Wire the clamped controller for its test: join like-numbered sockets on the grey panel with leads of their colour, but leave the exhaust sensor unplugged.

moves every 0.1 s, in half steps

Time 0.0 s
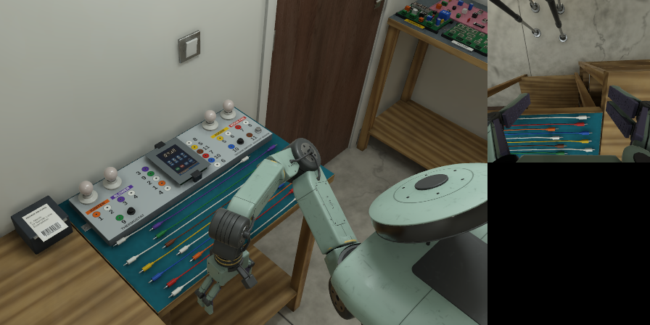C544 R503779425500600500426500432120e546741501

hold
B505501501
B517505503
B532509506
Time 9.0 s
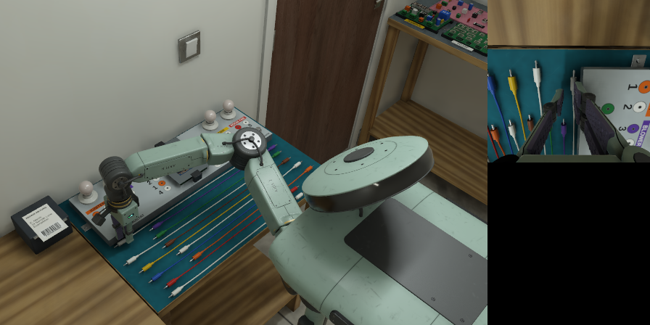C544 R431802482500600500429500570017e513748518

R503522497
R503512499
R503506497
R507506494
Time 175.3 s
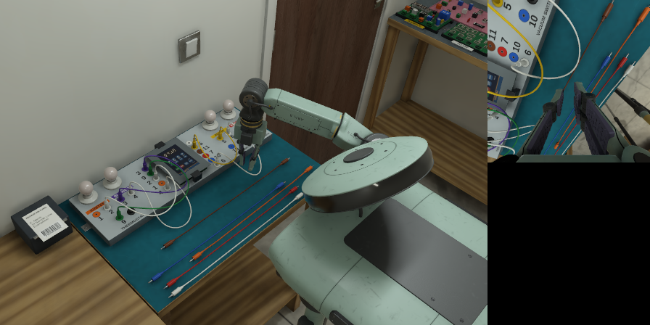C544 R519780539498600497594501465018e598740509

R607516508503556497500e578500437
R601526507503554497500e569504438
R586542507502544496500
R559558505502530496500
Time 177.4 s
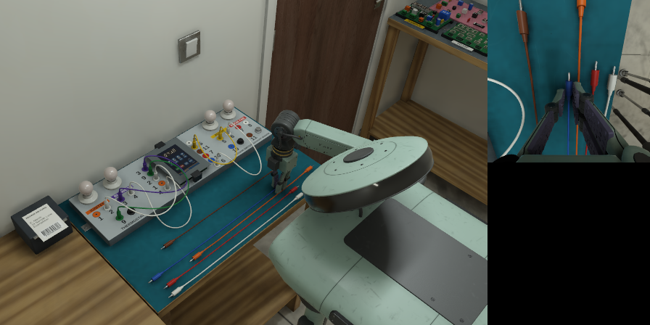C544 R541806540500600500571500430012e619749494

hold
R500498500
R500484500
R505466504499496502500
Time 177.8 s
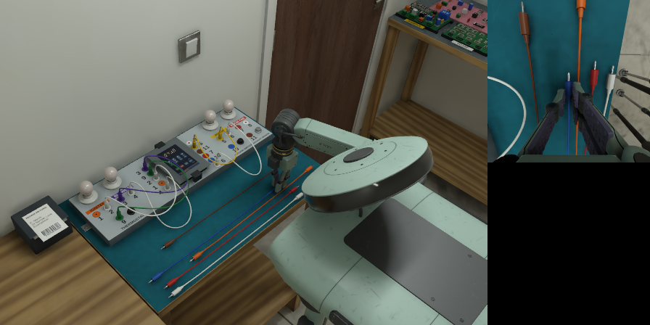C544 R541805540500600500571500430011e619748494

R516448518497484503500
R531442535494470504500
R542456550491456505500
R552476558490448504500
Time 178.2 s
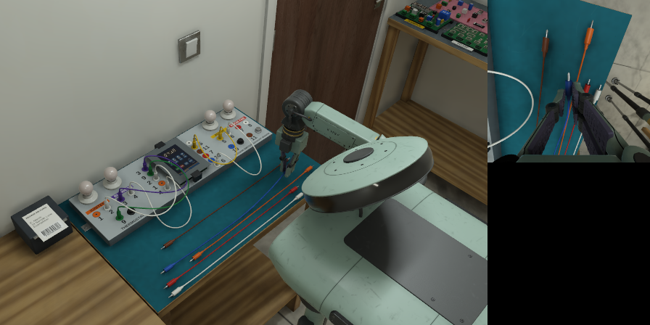C544 R548793548497600495587500450011e619748494

R556484562490444504500e486502518
R554486563490442504500e481496520
R542486561488442502500e466484529
R530490558488442502500e457480536
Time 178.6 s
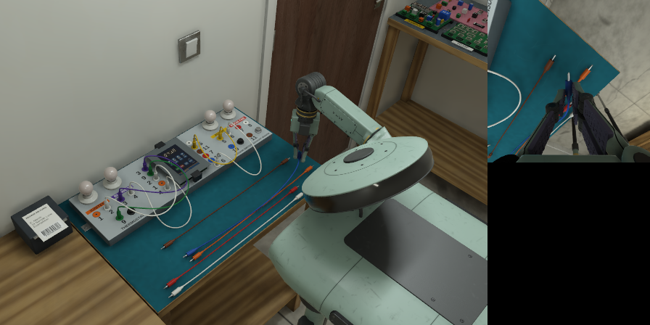C544 R559790562498599484600500491011e614748499

R510494554489444500500
R495498550488444497500e439490548
R476502546489442495500e427482550
R464502546490440494500e420490551
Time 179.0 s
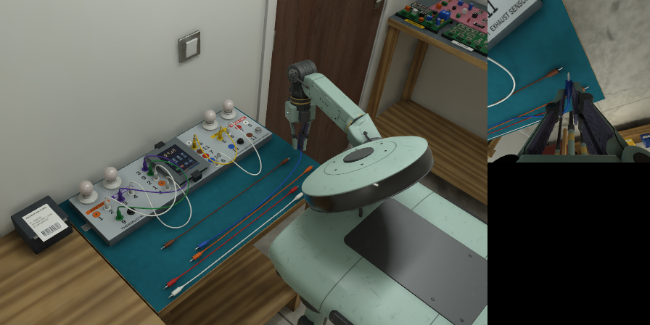C544 R557790572508597476594501533011e601745510

R457504545492442494500e416498552
R455510546492446494500e413492544
R458516543494454493500e420494536
R460524540496464494500
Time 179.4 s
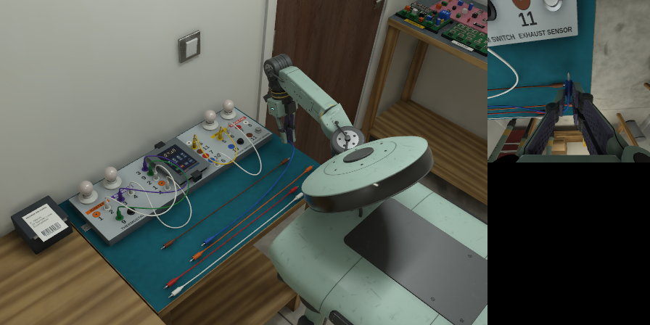C544 R548792582521595475576501565011e583745519

R465532533498476495500
R471534529499488497500
R481526520501494498500
R488518512
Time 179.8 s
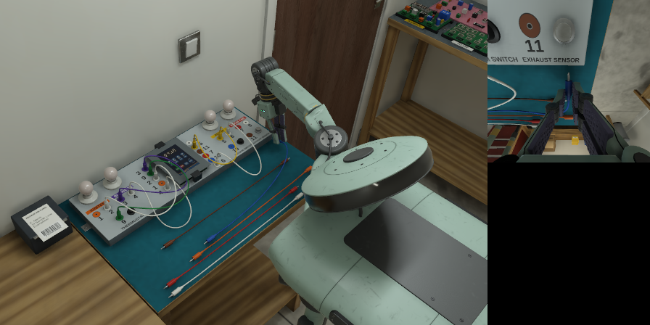C544 R543798587525594475570501571011e573749524

R493510506502500501500
hold
R500500500
hold
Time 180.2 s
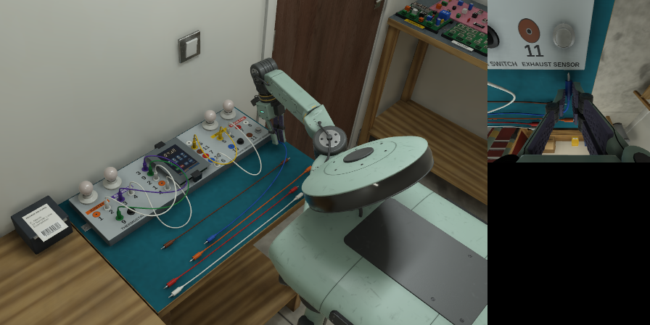C544 R542799588524594476570500571011e572750525

hold
hold
R493498506502500501500
R488498512
R489494511506500507500
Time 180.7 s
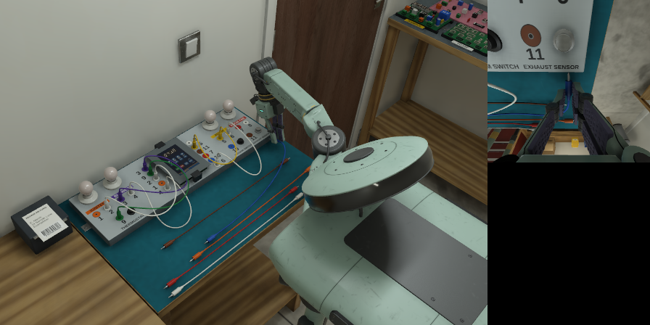C544 R541799589524594477570500571011e571750525

R492488508512500512500
R492484508515500515500
R490486509515500515497
R489490511515500517500
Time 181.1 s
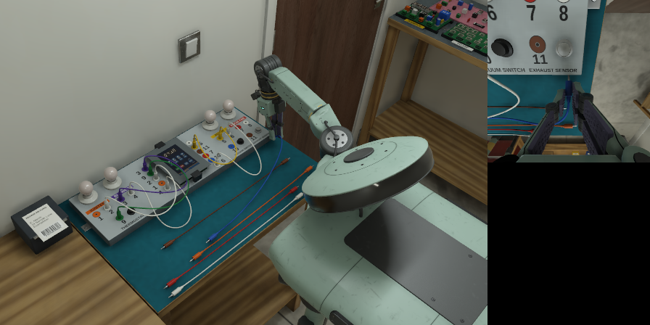C544 R539796590515598486570499571012e577748523

R489492511515500517500
R490494509514500514500
R490496509511500511500
R493498506507500509500
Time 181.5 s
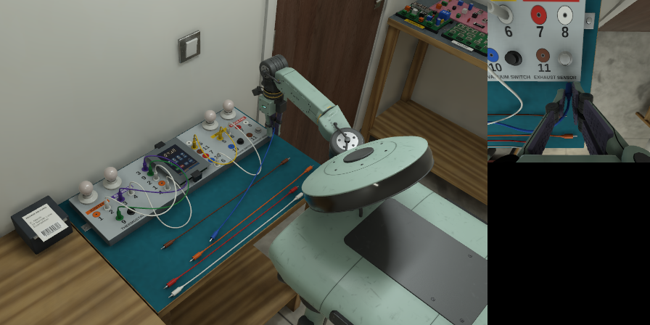C544 R537795592505600496570500571011e583747520

R496498505506500507494
R499488502505500504494
R500470500501500503494
R501442498
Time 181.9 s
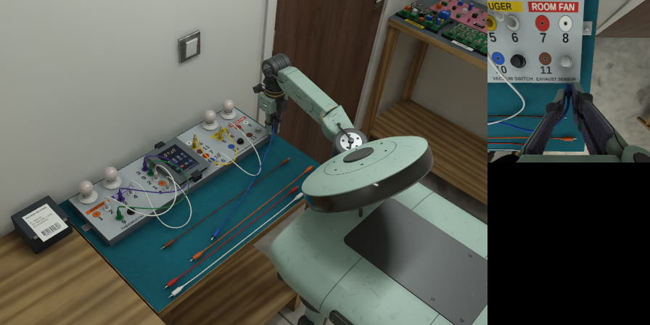C544 R536792593501600498570500571011e584746519

R498422499
R483416493499500497500
R464426487498500495500
R436452476496500494500
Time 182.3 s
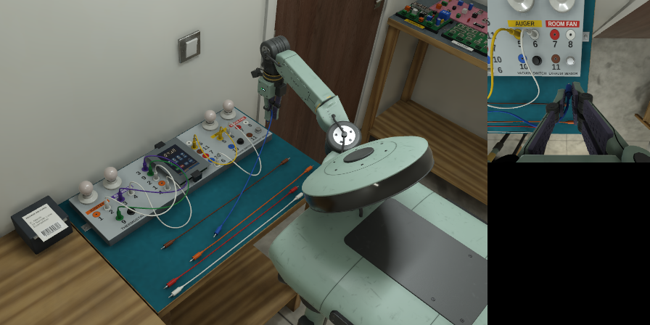C544 R533775591502600498570500571011e577739519

R417478465494500493500
R407496459492500492500
R407508459492500494500
R417524465493500495500
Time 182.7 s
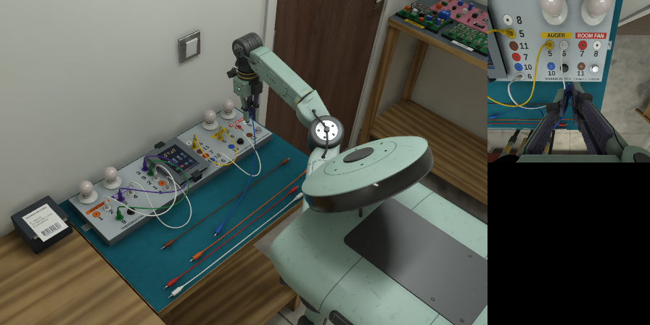C544 R514773584507599493570500571011e565737521

R434540472495500496500
R456552482
R478556491498500499500
R493546497
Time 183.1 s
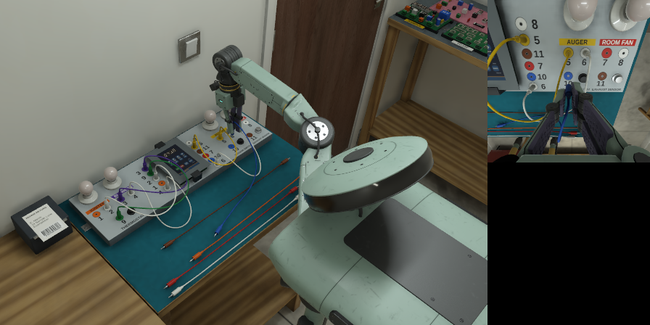C544 R504781579510599491570500571011e561741524

R498530499
R500514500
R500506500
R502502501
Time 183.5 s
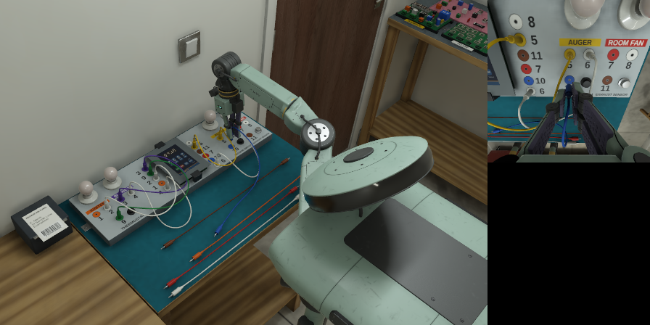C544 R503787579510599490570500571011e562743524

hold
hold
hold
hold
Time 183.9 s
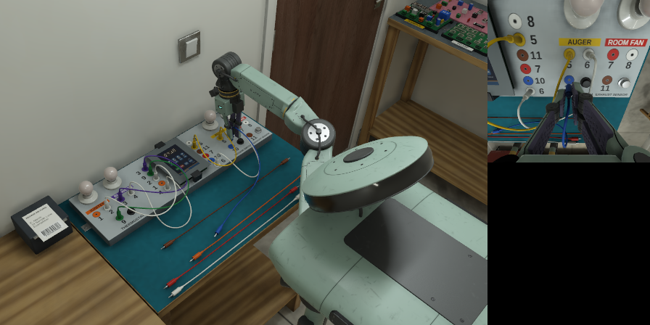C544 R503787579510599490570500571011e562743524

hold
hold
hold
hold
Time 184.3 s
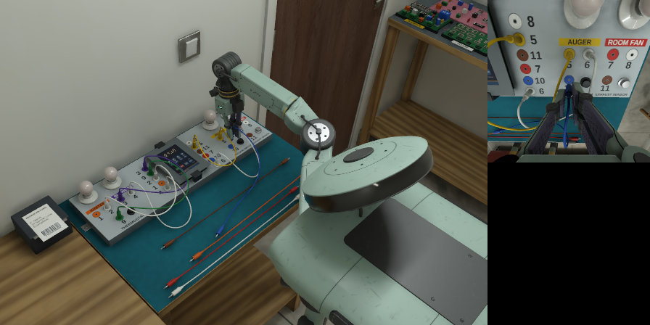C544 R503787579510599490570500571011e562743524

R500502500
R500508500
R502516501
R502518501
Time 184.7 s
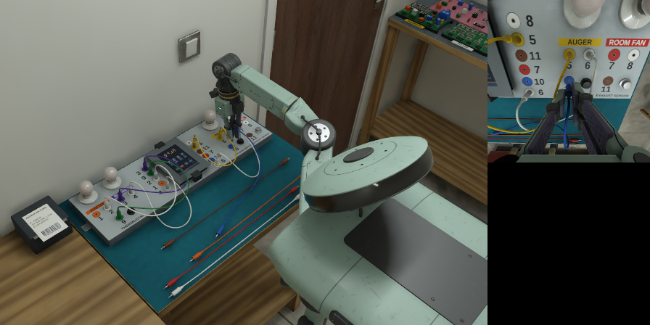C544 R504789579510599490570500571011e563744524

R500516500
R498512499
R500512500
R500510500
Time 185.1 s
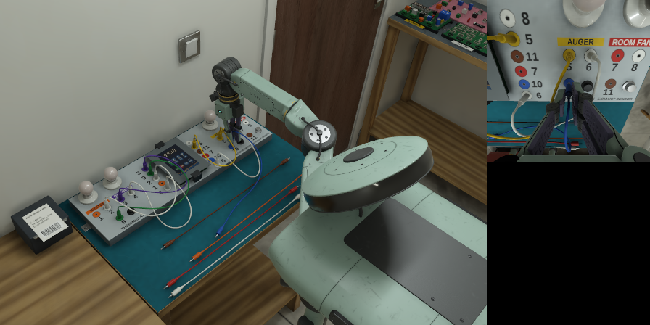C544 R504792579510599490570500571011e563745525

R500510500
R500514500
R500520500
R500526500
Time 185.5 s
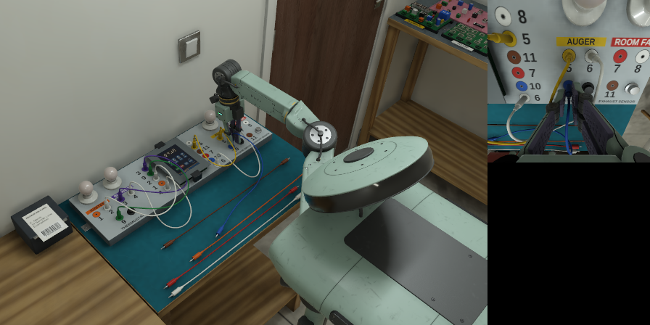C544 R504794579510599490570500571011e564746525

R500532500500500500500
R500530500
R500522500
R500512500
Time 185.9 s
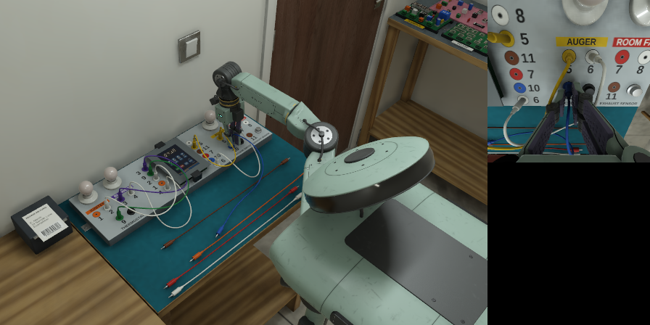C544 R504796579509599491570500571011e565747525

R500500500
R500496500
hold
R500494500
hold
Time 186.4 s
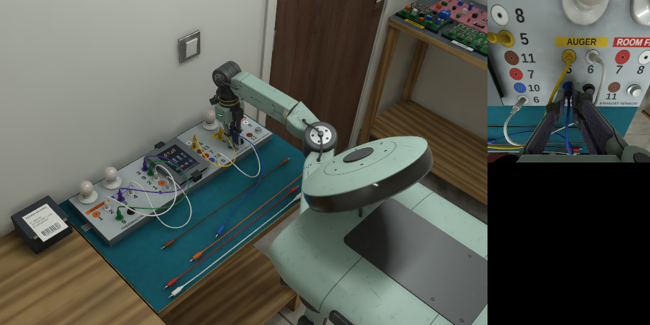C544 R504796579510599490570500571011e564747525

hold
R500494500500500500510
R500494500500500500507
hold
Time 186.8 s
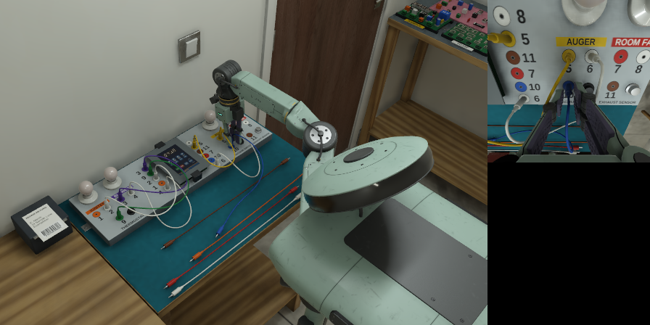C544 R504795579510599490570500571018e564746525

hold
R500492500
R501474498
R502450494
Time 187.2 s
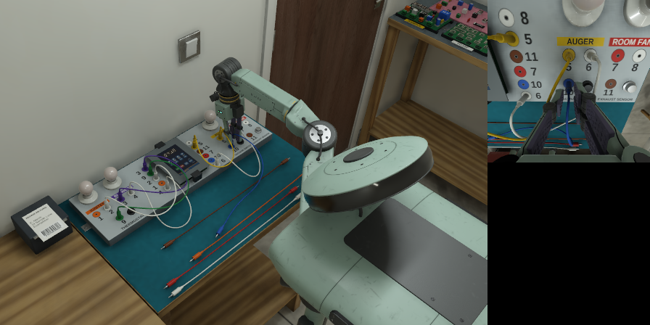C544 R504791579510599490570500571018e564745525

R508430492
R514424478502494501500
R515434454502480501500
R510454435502466501500
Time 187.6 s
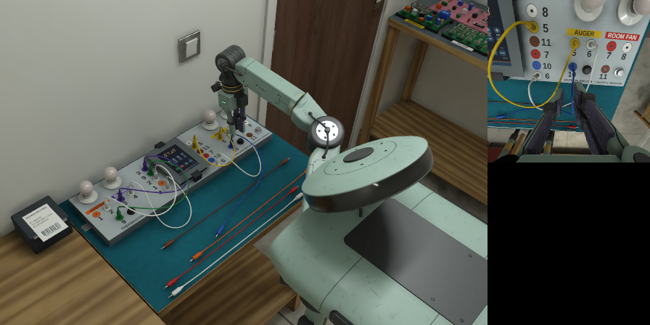C544 R506776572510599493563499578018e567738521

R501482425501454503500
R494504420498446504500
R491510416498442504500
R493510417500442504500
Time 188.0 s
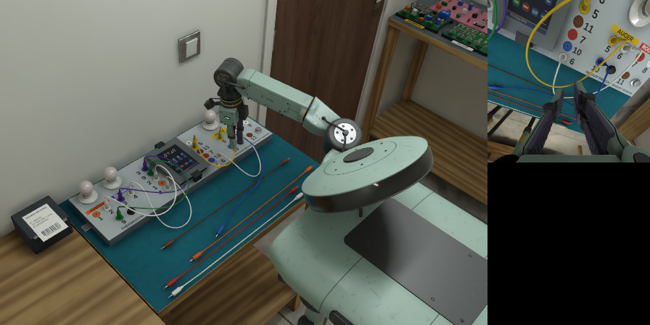C544 R505776555510600498527500596018e577736517

R491510416500442504500
R491508418498444504500
R490510416497442503500
R491510418497442503500
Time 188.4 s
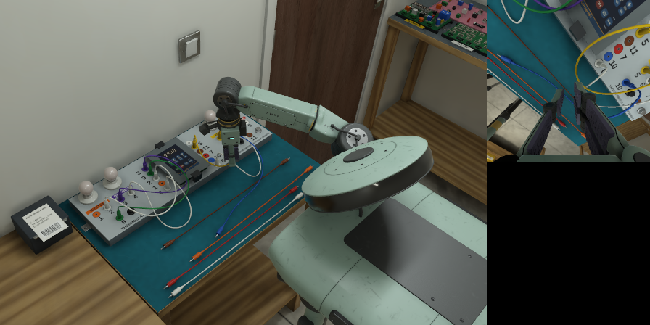C544 R503778537507600502485499599018e584738516

R491510418498444506500
R489508417496442505500
R490508420497444503500
R489510417497442503500
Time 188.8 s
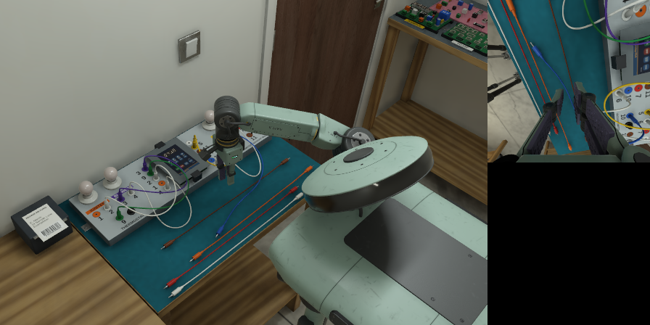C544 R501780519503600503445499584018e586742517

R489510417495442502500
R488514419495444502500
R488524424495448502500e486516512
R489540433495456502500e497498501
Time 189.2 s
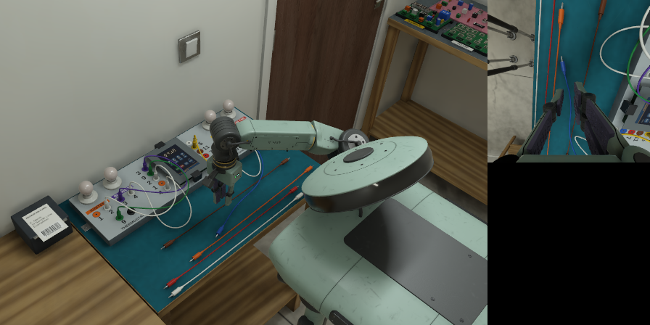C544 R499783504501600502419500558018e584746520

R493558454496470500500e502502501
R496560474497482501500e501518507
R498548490e503522508
R501528498
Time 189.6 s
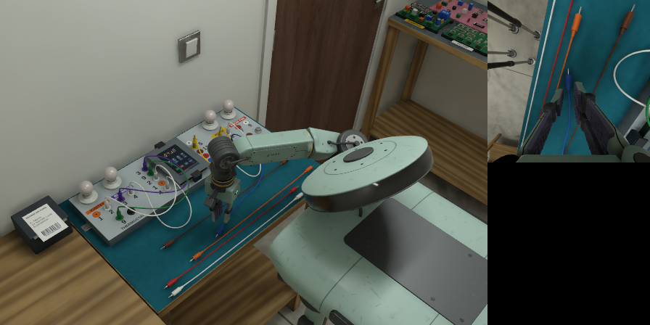C544 R498795497500600500411500545018e584748520

R500512500
R499504502
hold
R500500500
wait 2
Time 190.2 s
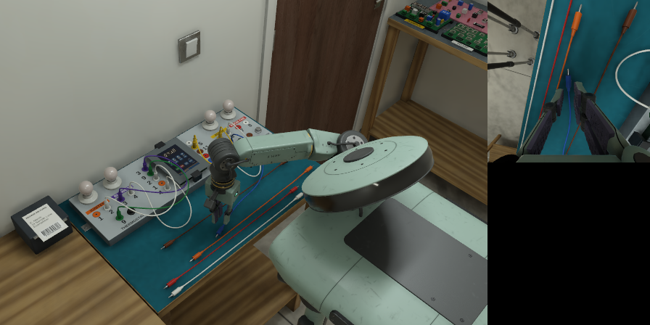C544 R498796497500600500411500545018e584749521

R500512500500498500500
R503524499500496500500
R503532499
R500536500500498500500
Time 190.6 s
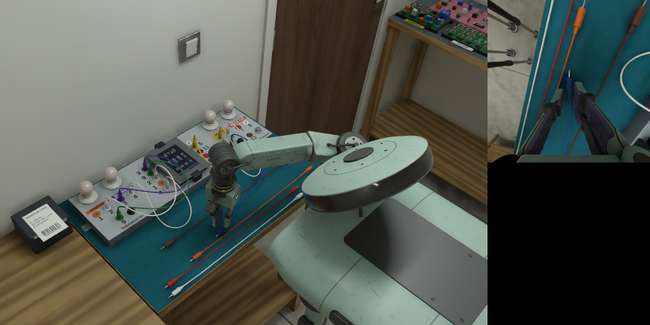C544 R498800497500600500410500544018e584751521

R500530500500498500500
R500522500
R500512500
R500508500500500500492
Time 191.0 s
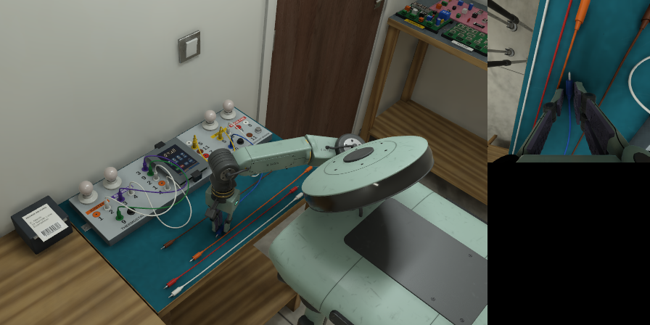C544 R498805497500600500410500543018e584754522

hold
hold
hold
R500498500
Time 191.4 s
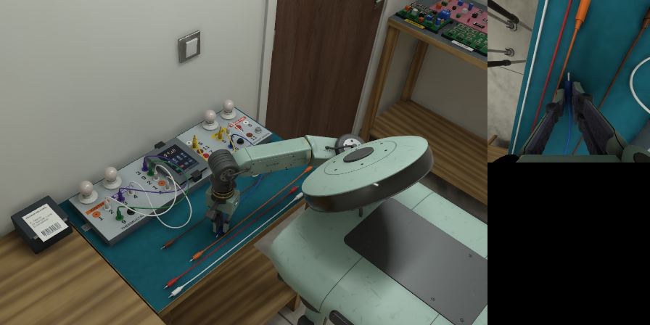C544 R498806497500600500410500543012e584754522

R500484500
R500464500500502500500
R500444504502508501500
R498432510503518499500
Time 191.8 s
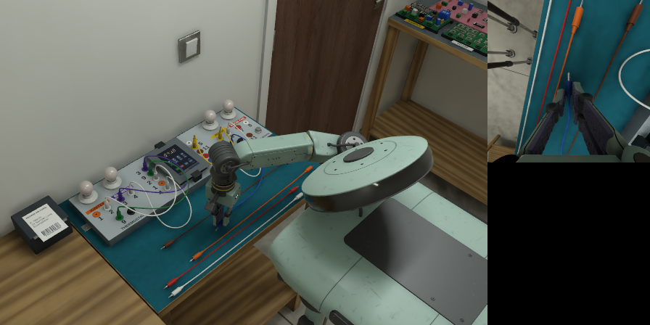C544 R498797498500600501411500546011e584750521

R498440516504532495500
R495454522507542494500
R494474526507550494500
R494488530507554494500
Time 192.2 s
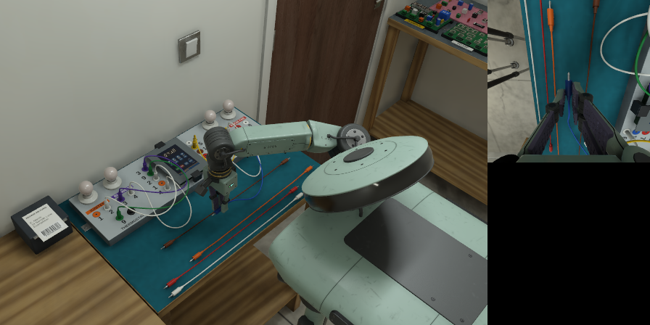C544 R497788503505600504431500573011e582740518

R493494532508558492500e477482499
R492496529506556492500e472490504
R492496529504554491500e471484501
R492494529505556489500e470496509
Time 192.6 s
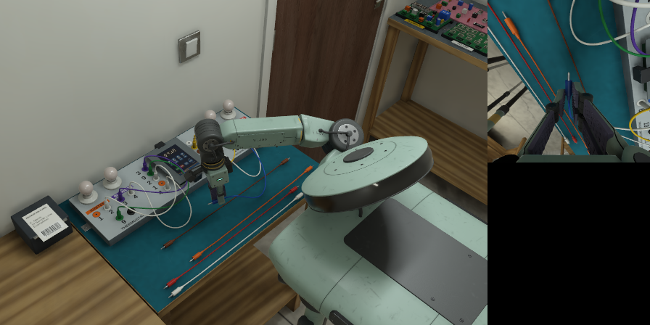C544 R496787508513599504463501593011e577735517

R493494527505556489500e470498509
R492496529502556490500
R491494531502556490500
R490494530502554490500e474496504
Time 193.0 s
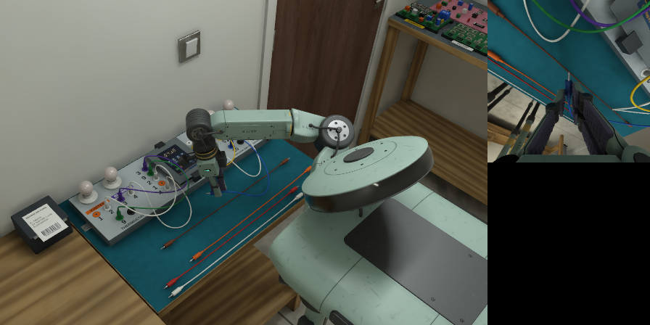C544 R494786516522597498509500600011e571733518

R490496530499556491500e475514513
R491498531498556490500e476510510
R491498533498556490500
R487498531497554492500
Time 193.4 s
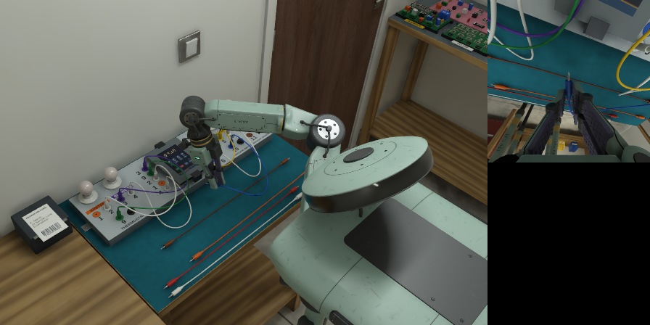C544 R491785522526596485550500587011e566734520

R484508532497546492500
R481518535496538494500
R478528532497524497500
R478532528498514499500
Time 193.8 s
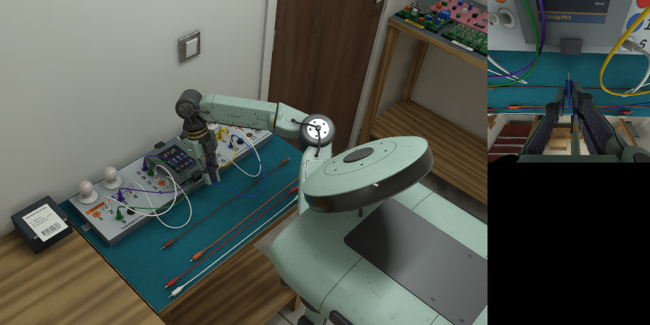C544 R488789529525594476569500573011e560736522

R483526519
R489518511
R493508506
hold
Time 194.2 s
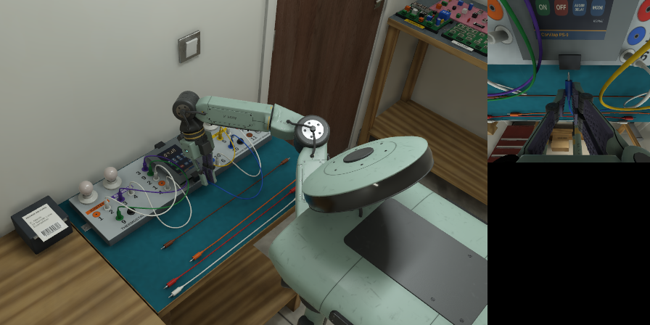C544 R485793532524594476570500571011e557739523

hold
hold
hold
R494500504502500501500
R489498511504500502500
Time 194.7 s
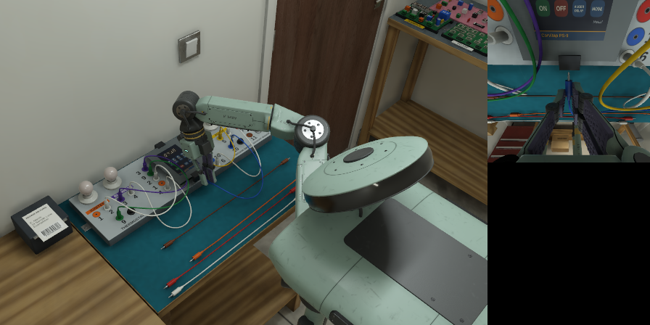C544 R485793532524594476570500571011e557739523

R489492511506500507500
R492488508511500511500
R492486510514500514500
R492488510514500514497
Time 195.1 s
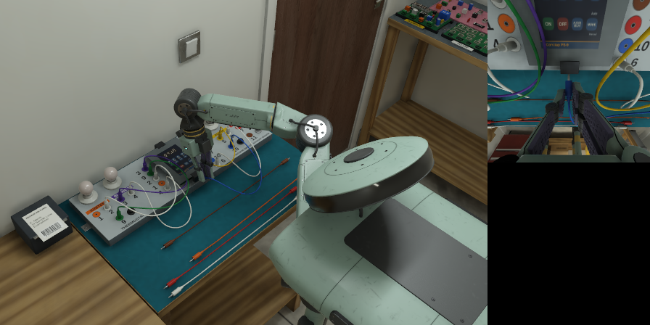C544 R483791534518597483570500571012e559737522

R489490511514500514507e522504500
R489490511514500514500e519518506
R489494511512500514500e517516505
R492496510511500511500
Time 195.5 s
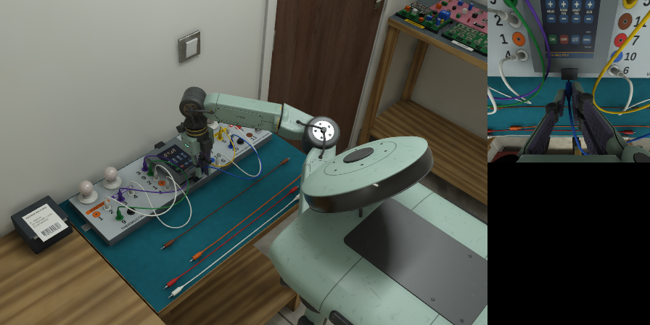C544 R481789536508599492570500571012e564739522

R493498506508500508500
R496496505507500505490
R497484501503500503500
R500468500
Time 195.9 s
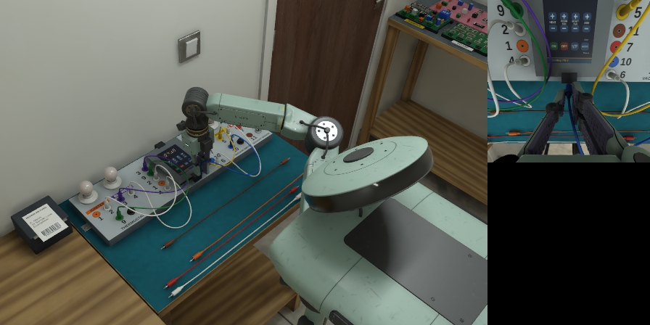C544 R480787537504600497570500571011e565738522

R502440501
R503418508500498500500
R511420531499488497500
R525442556497474497500
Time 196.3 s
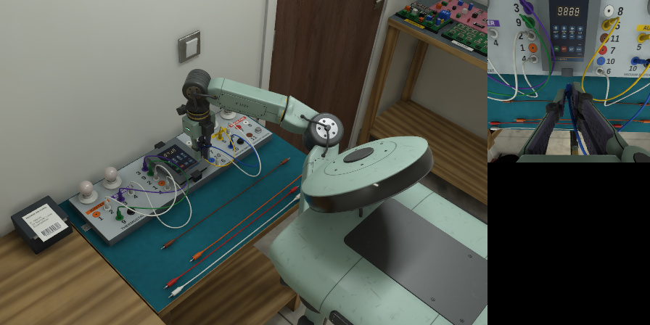C544 R480774539503600497569500573011e563733519

R535472582496464494500
R543494596495458491500
R543510596497458492500
R539522590499460493500
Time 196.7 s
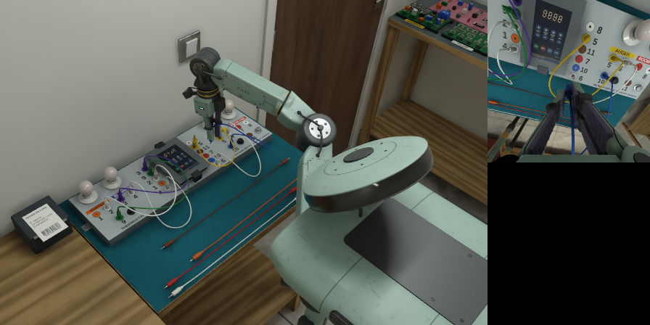C544 R489769559509599494543501590011e559736521

R528548564500472494500
R516572535502484496500
R504582512501496498500
R494576498500508500500
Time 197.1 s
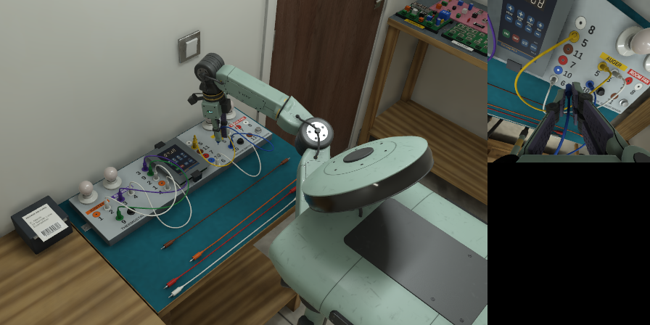C544 R493782568513599495531500595011e560743524

R485552483500524500500
R476524475500536500500
R476506475500534500500
R484502482500526500500
